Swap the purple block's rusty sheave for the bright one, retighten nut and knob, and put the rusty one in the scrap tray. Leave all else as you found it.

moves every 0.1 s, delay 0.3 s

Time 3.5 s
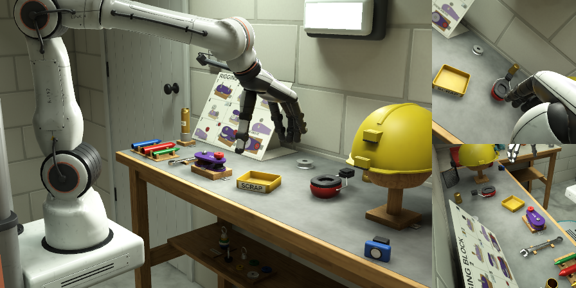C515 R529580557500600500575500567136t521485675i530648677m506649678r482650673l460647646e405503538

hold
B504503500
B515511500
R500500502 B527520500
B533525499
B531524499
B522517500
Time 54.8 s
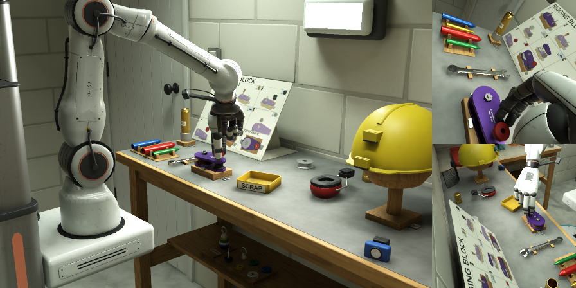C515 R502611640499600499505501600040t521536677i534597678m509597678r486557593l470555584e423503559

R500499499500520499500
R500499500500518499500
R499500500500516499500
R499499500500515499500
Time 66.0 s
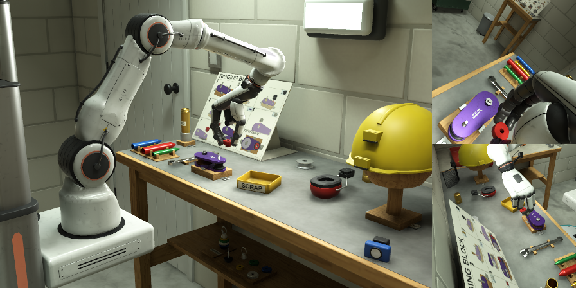C515 R511605656500600499418501557022t521545676i534588678m509588677r485561579l469560572e458518584

R503536505
R500528499
R499518498
R499511498
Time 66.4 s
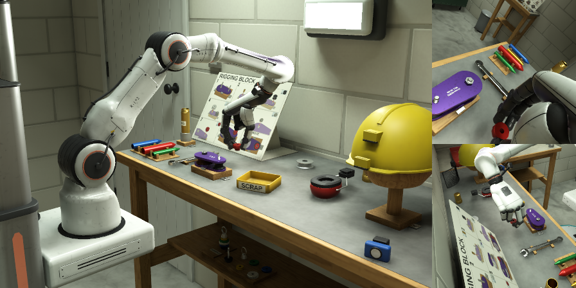C515 R518615668500600498418500557021t521545676i534587678m509588677r485561579l469560572e468529594

R500509499t501515496i498493498m499492497
R500508499t500511497i499495499m499494498
R500506499
R499503499
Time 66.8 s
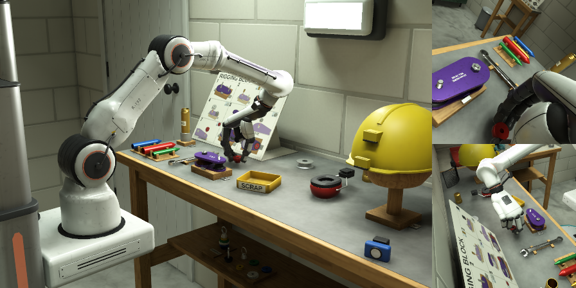C515 R518624668500600500418500557021t521545676i534587678m509588677r485561579l469560572e469530594

hold
Rt501512497m500493497
Rt501514496i498493498
Rt501513496i499494498
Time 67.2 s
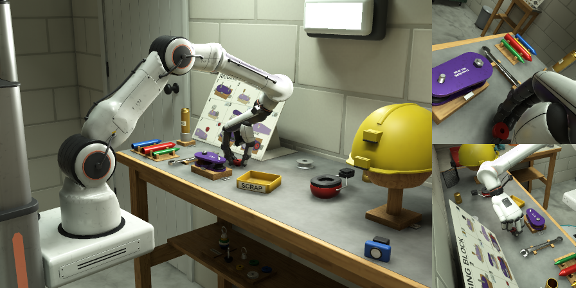C515 R519627668500600500418500557021t521545676i534588678m508588677r485561579l469560572e470531595

Rt500505499i500497499m500497499
Rt500499500i500501500m500501500
Rt500499500
Rt500499500i500502500m500502500
Rt500498500i500503500m500502500
Rt500496500i500505500m500505500r500500501l500500501
Rt500491500i500509500m500508500r500500504l500499502
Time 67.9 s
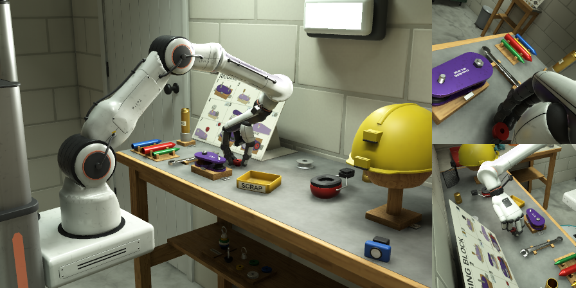C515 R519627668501600500418500557024t521544676i534588678m508589677r485561579l469560572e469531595

Rt501490500i500507500r500497508l501497507
Rt501492500m500503501r501495507l501498505
Rt501498500r500498507l501498507
R500496499t500502500r500499506l501499506
